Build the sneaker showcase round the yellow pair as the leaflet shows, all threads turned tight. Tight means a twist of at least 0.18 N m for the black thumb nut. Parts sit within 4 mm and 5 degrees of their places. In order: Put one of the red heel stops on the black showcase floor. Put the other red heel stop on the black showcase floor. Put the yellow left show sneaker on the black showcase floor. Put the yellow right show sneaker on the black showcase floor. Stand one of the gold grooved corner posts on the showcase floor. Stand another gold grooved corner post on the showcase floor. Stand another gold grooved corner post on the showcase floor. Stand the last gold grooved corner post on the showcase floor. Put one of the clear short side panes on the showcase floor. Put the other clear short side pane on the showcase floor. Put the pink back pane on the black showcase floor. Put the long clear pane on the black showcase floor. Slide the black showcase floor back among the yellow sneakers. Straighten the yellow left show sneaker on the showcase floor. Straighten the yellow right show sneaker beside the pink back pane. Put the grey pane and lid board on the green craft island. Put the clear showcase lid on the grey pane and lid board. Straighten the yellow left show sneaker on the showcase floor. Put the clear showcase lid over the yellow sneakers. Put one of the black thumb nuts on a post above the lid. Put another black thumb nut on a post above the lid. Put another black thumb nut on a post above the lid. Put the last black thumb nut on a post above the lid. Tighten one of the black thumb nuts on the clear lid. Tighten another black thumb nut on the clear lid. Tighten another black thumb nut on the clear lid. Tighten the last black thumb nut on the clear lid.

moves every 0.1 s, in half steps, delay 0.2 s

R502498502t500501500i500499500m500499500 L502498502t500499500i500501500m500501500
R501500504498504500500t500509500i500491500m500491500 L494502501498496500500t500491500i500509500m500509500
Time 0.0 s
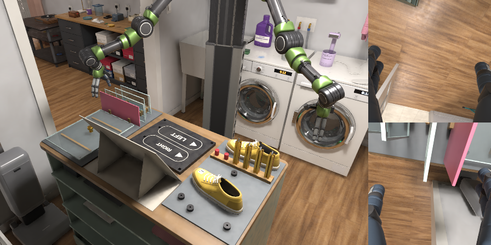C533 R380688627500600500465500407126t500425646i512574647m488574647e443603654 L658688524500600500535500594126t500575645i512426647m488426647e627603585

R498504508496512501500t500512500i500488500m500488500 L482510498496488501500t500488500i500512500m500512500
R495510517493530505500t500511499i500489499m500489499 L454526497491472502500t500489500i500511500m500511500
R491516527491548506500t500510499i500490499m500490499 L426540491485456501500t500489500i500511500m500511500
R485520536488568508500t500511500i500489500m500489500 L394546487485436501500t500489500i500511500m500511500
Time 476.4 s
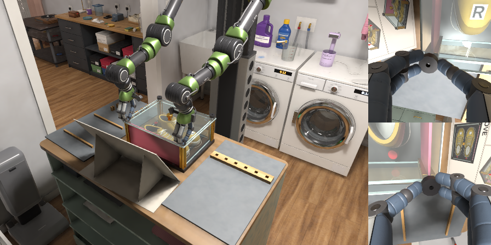C533 R434677534492598485455483412019t500482644i512516645m488520646e471599602 L501677488489598487561518577019t500518645i512484646m488481646e550598548

R506496499500628500500 L504496499498628500500
R504496499500628500500 L502496498498628500500
R504496499498628500500 L500496498498628498500
R502496498498628500500 L501496496498628500500
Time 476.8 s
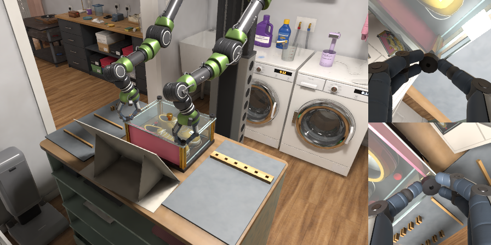C533 R434677534482598497404482479018t500483645i512516646m488520646e470602606 L501677488482598500598518502019t500518645i512484646m488482646e550602551

R502498498498628500500 L498496498498628500500
R500498498498628500500 L498496498500628500500
R500496500498628500500 L496496497500628500500
R500496500500628500500 L494496499500626502500
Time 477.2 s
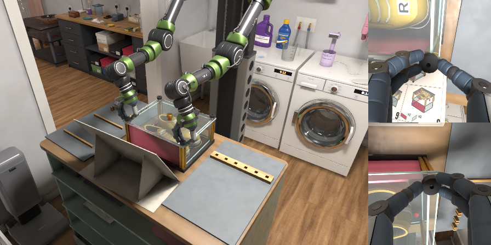C533 R434677533485598510417482553018t500483645i512517646m488520646e472608611 L501677488488598513571518432019t500519645i512484646m488482646e553607556

R500498500500628502500 L494496501500626502500
R500498500500626502500 L493496503499624504500
R500498502498610502500 L493496503499610504500
R502498502498590502500 L493496503499590504500
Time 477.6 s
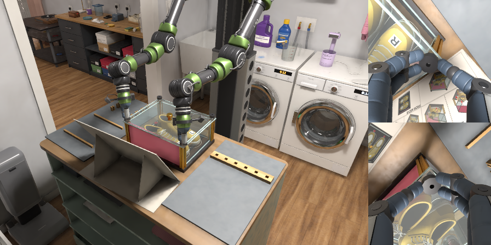C533 R434677533496598518470482594018t500483645i512517646m488519646e475612615 L501677487499598518512518402019t500519645i512484646m488482646e557612559

R504498503500556502500 L495496503499556504500
R504498501 L497496504500528502500
Li500511497
hold
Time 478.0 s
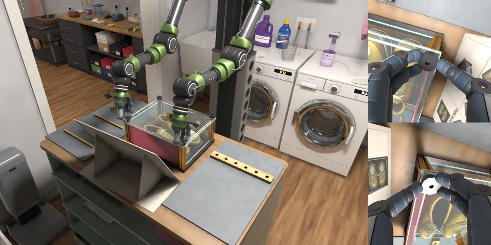C533 R433677533506598516527483595017t500483645i512516646m488518646e477614617 L500677487509598515455517412019t500517644i512481647m488482646e559614560

hold
R506496501t500505498m500495499 L502496502t500494498i500509497m500505498
R506494501500498502500t500502499i500498499m500498499 L502494502502494502500t500498499i500503499m500502499
R508494502496478501500t500499500i500501500m500501500 L504494503497474504500t500501500i500499500m500499500
R507494504491450502500t500498500i500502500m500502500 L505494503493448505500t500502500i500498500m500498500
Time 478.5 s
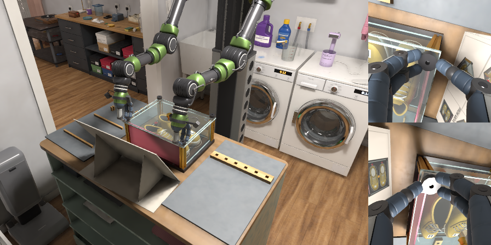C533 R433677533506598516529483594018t500482645i512516646m488518646e477614616 L500677487509599515453517413019t500517644i512480647m488482646e559614561

R507496505487412502500t500497500i500503500m500504500 L507496505487412504500t500503500i500497500m500497500
R507498505484382501500t500496500i500504500m500505500 L507500505484384501500t500504500i500496500m500496500
R505500505482366496500t500495500i500505500 L505500505482368498500
R503502505485360493500 L504500503484362497500i500497500m500497500
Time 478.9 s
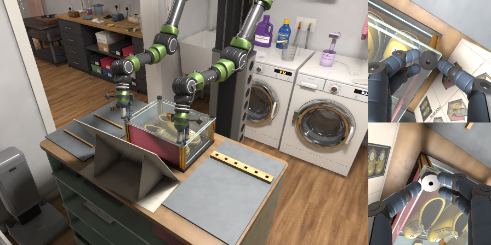C533 R434676533500599512494488599024t500479645i512520646m488521646e478615619 L500676487502599512487512402025t500520644i512478647m488480646e560615563

R500500502491360494500 L502500502491358496500t500502501i500499500
R502500502495362495500m500501501 L502502502496362497500t500502501i500500499
R504500503498378498500 L504502503498378498500t500502501
R505500503498402498500 L507500504498402498500t500502500
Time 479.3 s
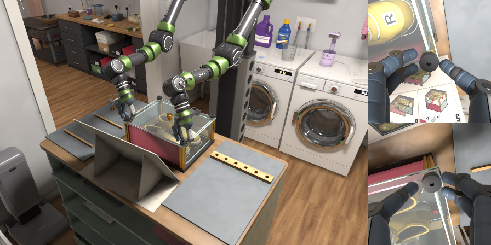C533 R434677534496600503421495561032t500475645i512524646m488523646e472611616 L500677488497600503566505425031t500523645i512475647m488476647e553611561

R505498503500438498500 L507498504500438498500
R505496505 Lt500501500
L505496505500492500500
hold
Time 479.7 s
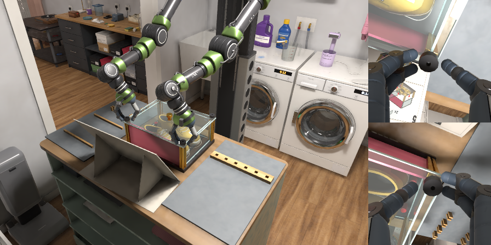C533 R434678534497600500401497511032t500475645i512524646m488524647e466600607 L501677488497600501596503471033t500525645i512475647m488476647e545599553

hold
hold
R502498502t500503501i500497501m500495500 L502498502t500496500i500504500m500504500
R502500502t500510501i500490501 L501500504t500492500i500508500m500507500
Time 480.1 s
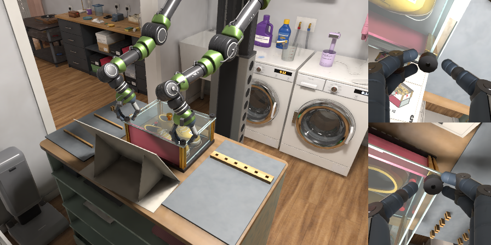C533 R434677534497600501400497509032t500475645i512524646m488524647e465599606 L501677488497600501596503472033t500526645i512475647m488476647e545598552

R501500504t500507500i500490500m500494500 Lt500495499i500504499m500504499
Rt500506500i500494500m500500499 Lt500498500i500502500m500502500
R503498505t500502499i500498499m500497499 Lt500501500i500504500m500504500
R503498505500502500500t500510495i500492496m500491497 L504498503500502500500
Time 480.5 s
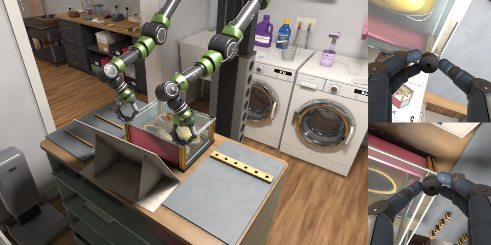C533 R434678534497600501400497509021t500482646i512518647m488521647e465598605 L501678488497600501596503472023t500521645i512481646m488481646e545598552

R504498503500512500500t500517492i500485494m500485495 L504498503500512500500i500504500m500505500
R504498503500528500500t500517492i500485494m500485495 L504498503500528500500t500493498i500503499m500504499
R504496503500548502500t500517492i500485494m500485495 L504498503500548500500t500484494i500509496m500510496
R504496503500564502500 L504498501500564500500t500477490i500516493m500515493
R502496502498572500500t500519491i500484493m500484494 L504496501500572500500t500479491
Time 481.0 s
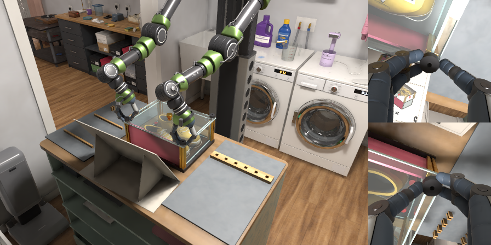C533 R434678534497600501401497516017t500484644i512517646m488519646e465600606 L500678488497600501594503465021t500521645i512483647m488484647e545599553

R502496502498574500500 L504496503500574500500i500518493
R502496502498566500500 L502496502500566500500
R504496503500556500500i500484494 L502496502498554502500
R504496503500536500500 L504496501498534502500
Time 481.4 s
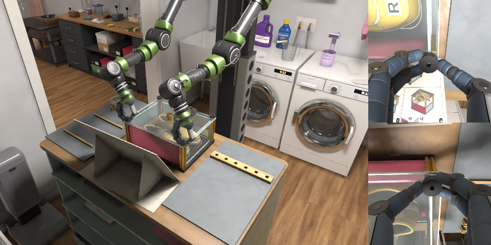C533 R434678534497600502416496554016t500484644i512517646m488518646e469608613 L500678488498600503572504431017t500518644i512483646m488485646e550608559

hold
L504496503
hold
hold
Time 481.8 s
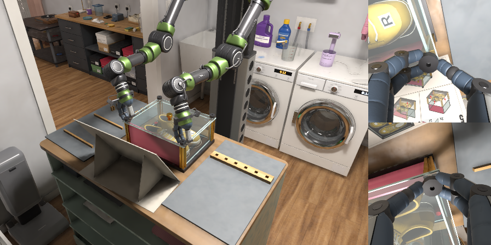C533 R434678533498600503431496573016t500485644i512517646m488518646e472612617 L500678488498600503554503416017t500517644i512483646m488486645e554612562

hold
hold
L504494503
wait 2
R503496505500516500500 L504494503500516500500i500519492m500513495
R504496503500530500500 L504494503500530500500
R504496503500540500500 L504494503500540500500
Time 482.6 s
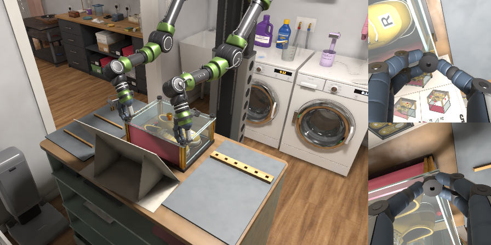C533 R434678533498600503432496573016t500485644i512516646m488518646e472612617 L500678488498600503553503415017t500517644i512483646m488486645e554612562

R504496503500540500500 L504494503500540500500
R503496505500530500500 L504496503500530500500
hold
hold
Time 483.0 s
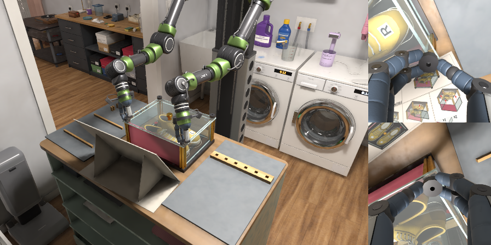C533 R434678533499600503450497586016t500484644i512516646m488519646e474614619 L500678488499600504533504406016t500517644i512483646m488486645e556614564

hold
R505498505500510500500 L504496503500510502500
R505498503500520500500 L504496503500518502500
R505498503500526500500 L504496503500526500500
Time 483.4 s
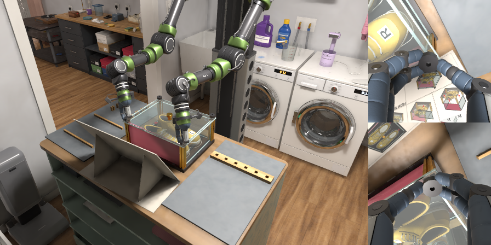C533 R433678533499600503453497588016t500484644i512516646m488519646e474615620 L500678488499600504529504404016t500517644i512483646m488486645e557615564

R505498503500526500500 L504496503500526500500
R505498505500518500500m500482493 L504496503500518500500
hold
Lt500482493i500520492m500511496
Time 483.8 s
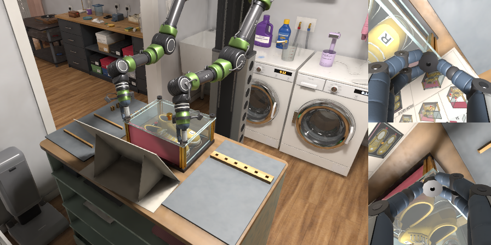C533 R433678533499600503465497594016t500484644i512516646m488519646e475616621 L500678488500600504517504401016t500517644i512483646m488487645e558616565

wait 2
R505498503502512500500 L505496503500512500500
R505498503502520500500 L504496503500520500500
R505498503500526500500 L504496503500526500500
R505496505500526502500 L504496501500526500500
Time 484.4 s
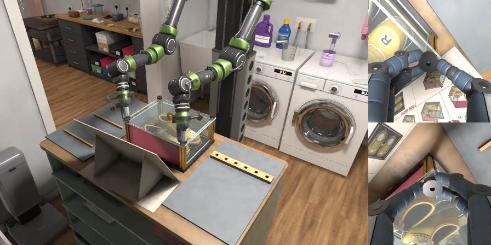C533 R433678533499600503468497595016t500484644i512516646m488519646e476616621 L500678488500600504513504401016t500517644i512482646m488487646e559616566

R505498503500520502500 Li500521491
R505498503 L506496501498510502500
hold
Rt500519492i500487495
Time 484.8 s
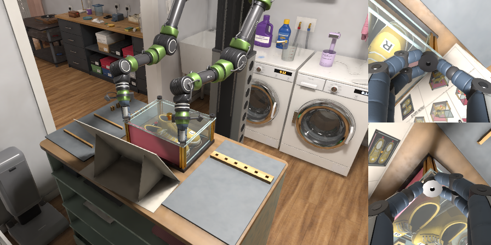C533 R433678533499600503480497598016t500484644i512515646m488519646e477618622 L500678488500600504501504400016t500517644i512482646m488487646e560617566

hold
R507498504500504500500 L506496501500504500500
R507498504500510500500 L504496501500512500500
R507498504500518500500 L504496501500520500500
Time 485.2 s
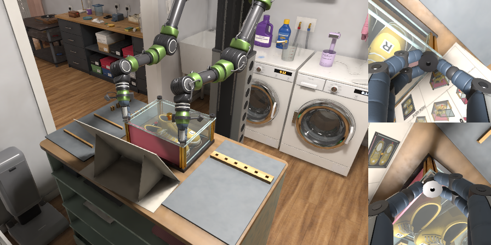C533 R433678533499600503483497598016t500484644i512515646m488519646e477618622 L500678488500600503499503400016t500517644i512482646m488487646e561618567

R507498504502524500500 L504496501500526500500
R507498504502524498500 L504496501500526500500
R509498504500518498500i500490496m500481493
R510498502500510500500 L506496501500510500500
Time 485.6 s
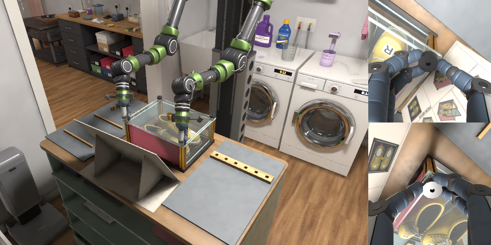C533 R432678533499600503493497600015t500484644i512513645m488520646e478618623 L500678488501600503489503401016t500517644i512482646m488487646e561618567

hold
Li500522490m500510496
hold
Rt500514494i500494497m500485494 L506496501500504500500
